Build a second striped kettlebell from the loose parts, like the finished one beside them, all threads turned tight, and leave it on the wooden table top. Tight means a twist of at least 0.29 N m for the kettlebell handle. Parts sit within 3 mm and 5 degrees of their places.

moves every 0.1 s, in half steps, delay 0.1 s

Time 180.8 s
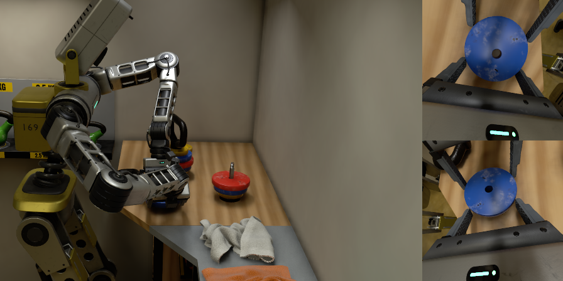C520 R473693634483574565597500525096e447638537 L469695650507596472403500474109e464601724

R505408523506504501500e513464501 L519394485489506496500
R515408527504506501500e520466508 L528396487489506496500
R523412529504506499500 L537400491489506496500
R542426538506506501500 L553414498489506496500
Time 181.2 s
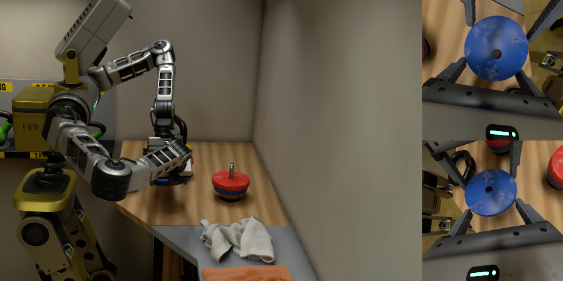C520 R476674635485574566598500522096e448630536 L472676652506596473403500478109e459591731

R559444544 L571428506489506496500
R571462549506504499500 L583448511489506496500e494508520
R576476552504506499500 L587460513489506496500
R576486552504506499500 L588470514491506496500
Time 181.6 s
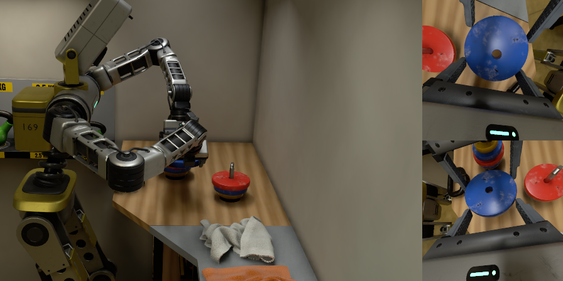C520 R489662640487573567598501518097e457627543 L485664657505596472402499482109e456591736

R578492554506506499500 L588476514491506496500
R578496554506506499500 L588480514
R578494552 L588480514489504496500
R580494551503506497500 L588478514489506496500
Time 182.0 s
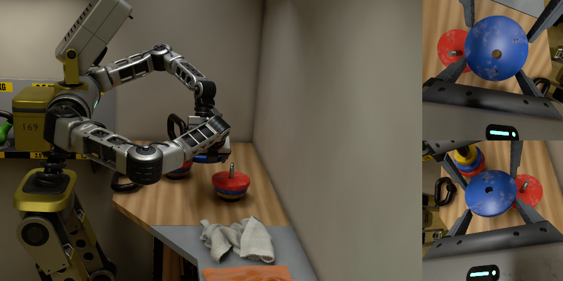C520 R507660648489573567599501515097e466627555 L504663665503596472401499486109e459597736

R576496552503506497500 L586482515491506496500
R564504547505506497500 L572490508491504496500
R548512540 L556496501491504496500
R523508529504502499500 L531492491
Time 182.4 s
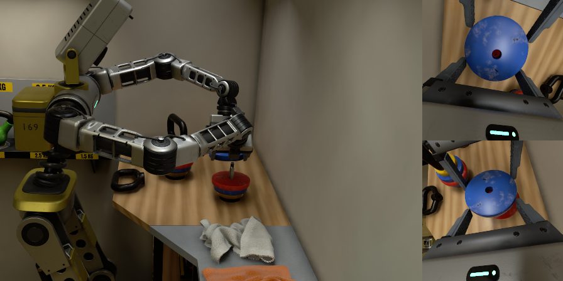C520 R524661655492573568599501511097e473627571 L522664672502596471401499490109e463604731

R503498522
L499478480491500498500
hold
hold
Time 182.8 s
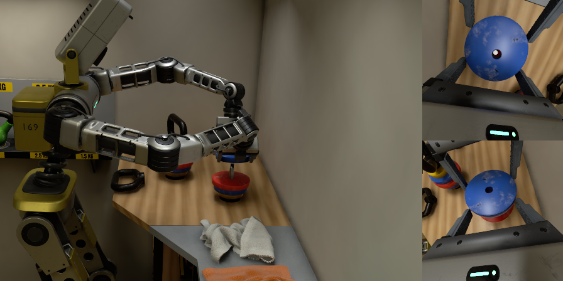C520 R528663656493573568600500510097e475627575 L526665673502596471400500491109e464606728

R493496516514500499500 L499478478500500498500
R493498516523500501500 L496476476510500500500
R493500514527500502500 L498476476514500499500
R493498516525502500500 L498476476512500499500
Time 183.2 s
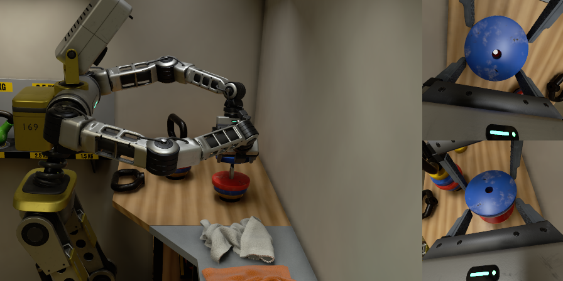C520 R528663656493568573600500510097e474630573 L526665673501597478400499491109e465605725

R494496518516502500500
hold
hold
R492496520 L497486480
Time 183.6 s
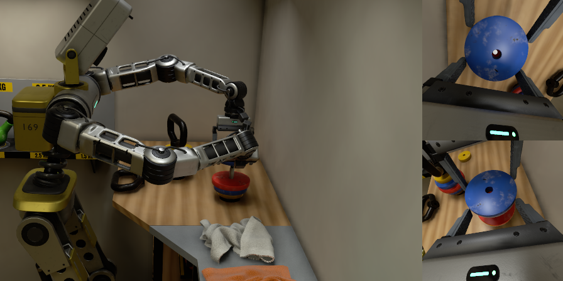C520 R528664656493561579600500509097e472634571 L526664673501599487400500491109e466603721

R492500520 L497492480
R493508522 L497500480
R493516522 L497506480
R494522520 L497512480e503502497
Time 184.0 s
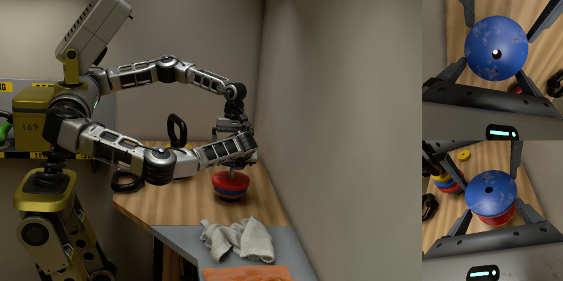C520 R527666656493561579600500509097e472635571 L526666673501599487400500491109e466604721

R494526518 L499518478
R494538518 L499530478
R494550520e499522515 L499542480
R494546520 L497538480
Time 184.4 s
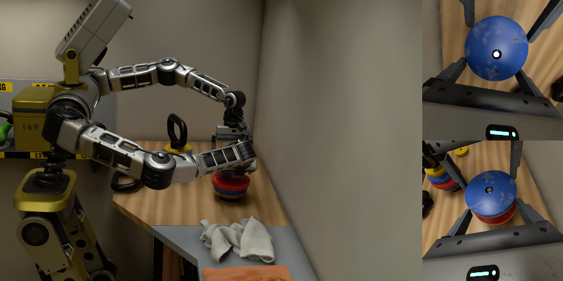C520 R527674656493561579600500509097e471639572 L526674673501599486400500491109e466607721

R494530518504500501513 L498520482493500497510
R495510503 L497502495
R499504486502500500500 L497492513
R501502479 L495492515
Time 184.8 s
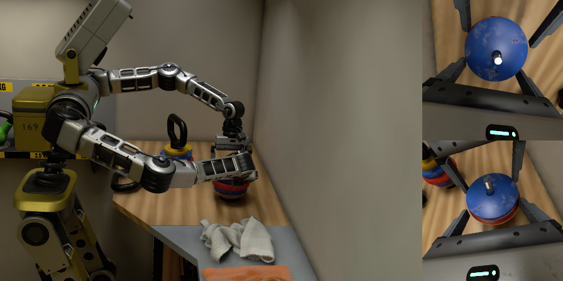C520 R527682657492559580600500510110e471642574 L526682673502599485400500491110e467611721

hold
L500500502
hold
hold
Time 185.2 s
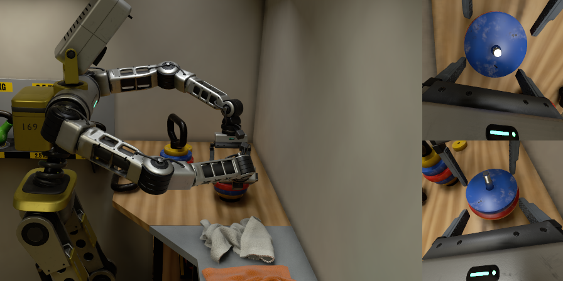C520 R527682655492559580600500510110e470642572 L525681675502599484400501491110e466610724

hold
hold
R501482485 L497476521
R503462470 L492458545499504502500
R504442462 L479462569499514502500
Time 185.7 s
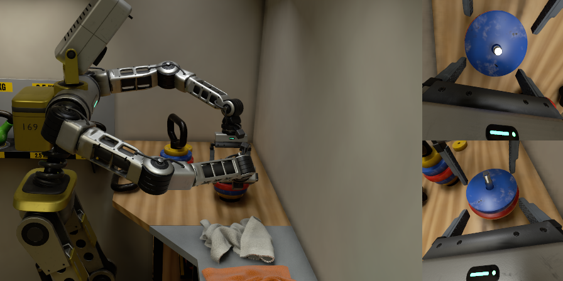C520 R527681653492559580600500510110e470642571 L525679677502599484400500491110e466609726

R502434463 L467482586499524502500
R501430471 L459494596497528505500
R500436482 L455500597495528505500
R500460492 L453504597497528505500e455502570
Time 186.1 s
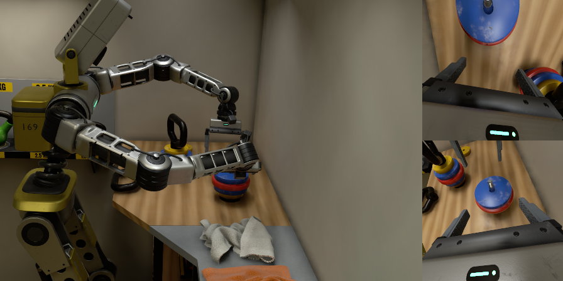C520 R528667646493559580600500509110e470636565 L518674694497598482400498506110e459607741

L453506599497526505500e451502565
L455506597495526505500e452506558
L455506597495528503500
L455508597495528503500
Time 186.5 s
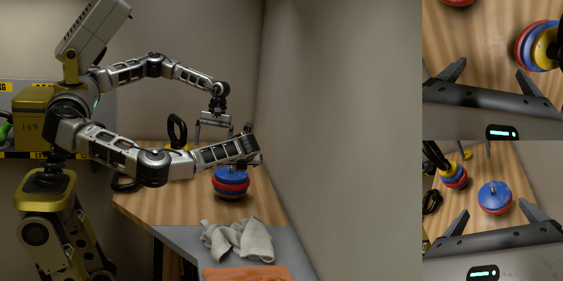C520 R528662645493559580600500510110e470633564 L508675716490597480404496527110e448608756

L453508597495526505500
L453508597495526503500
L455508597493528504500
L455510597493528504500
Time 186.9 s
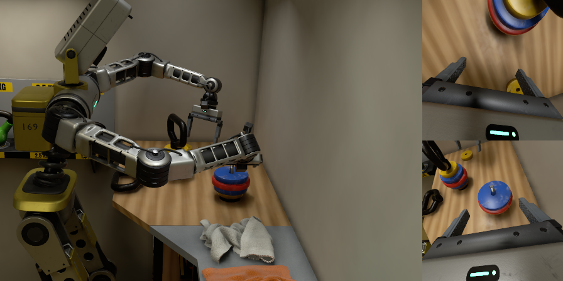C520 R528662645492559580600500510110e470633564 L498676738484596478411496546110e437611766

L455512597493526504500e464504521
L452514595492526502500
L456518592492526502500
L464534576492526502500
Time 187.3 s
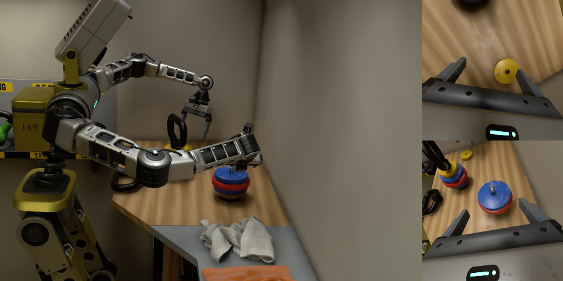C520 R528662645492559580600500510110e470634564 L487679759477594476423498564110e429613771

R500500500 L473546553492522502500
L486532528497514503500
hold
hold
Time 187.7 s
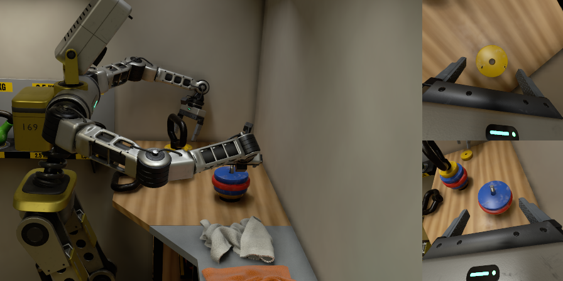C520 R528662645492559580600500510110e470633564 L481686772472592474433500575110e428617772

hold
L497520497
L492540492
L490548492
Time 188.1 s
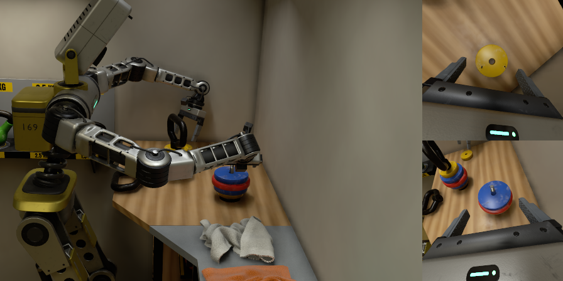C520 R528662645492559580600500510110e470633564 L481688771472593475434500575110e428618772

L493548496
L497540497
L497528497
L498514499
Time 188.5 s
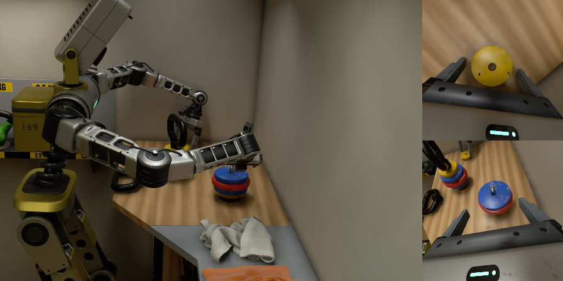C520 R528662645492559580600500510110e470633564 L479698770471593475434500575110e429621771

L500504500
hold
L500500500500500500460
L500500500500500500460
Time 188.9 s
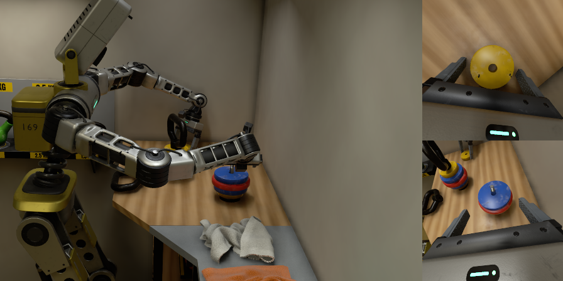C520 R528662645492559580600500510110e470633564 L479700770472593475434500575110e429622771

L500500500500500500460
L500500500500500500490
L500500500500500500490
L500500500500500500490
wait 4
L500480500500498500500
L501460498500496500500
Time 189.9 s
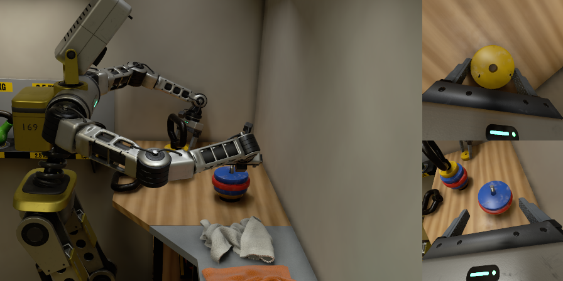C520 R528662645492559580600500510110e470633564 L479700770472593475434500575089e429622771

L507438488500490498500
L512424473500480500500
L524432445498472500500e496472501
L537450420498470500500e509476494
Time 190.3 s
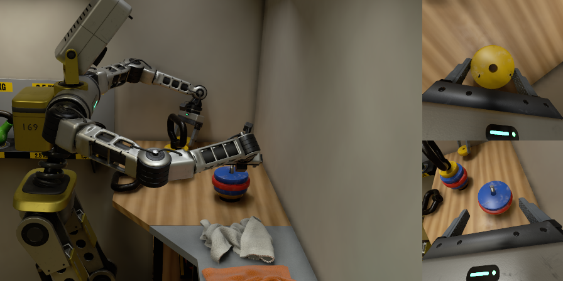C520 R528662645492559580600500510110e470633564 L480689767474593473427500569089e425618773

L542462408500468500500e519486492
L544466406500468500500e524490488
L542468406498468500500e525488486
L542470406498466500500e529486483
